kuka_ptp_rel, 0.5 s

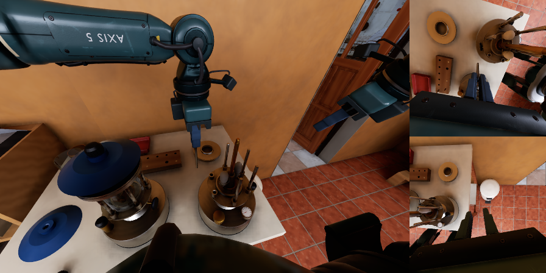R joints 104 100 -66 130 -75 96 18, 318 -379 291, 41 11 -90, 26 -96 0, 25. L joints 120 5 -97 92 -60 86 -5, 369 -57 257, 0 0 -100, -100 -1 0, 7. Torso joints 350. Base. Camera 112 -20 488, 75 -18 -64, -23 -97 0

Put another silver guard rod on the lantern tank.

R: PTP_REL {A1 -0.01, A2 0.03, A3 -0.02, A4 -0.02, A5 0.00, A6 -0.03, A7 -0.05}
L: PTP_REL {A1 0.76, A2 -5.46, A3 2.68, A4 -1.37, A5 0.68, A6 0.51, A7 -1.04}
L: GRIP(0.0)
